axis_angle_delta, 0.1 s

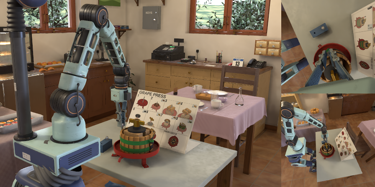R 416 52 165, 0 1 -100, 100 -1 0, 13. Base. Camera -727 -914 674, 78 58 -23, 60 -80 1

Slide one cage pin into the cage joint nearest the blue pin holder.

position: 0.1 -0.2 -0.3; rotation: 0.34 -0.90 -0.26 0.2; gripper: 0.0
base: 0.0 0.0 0.0
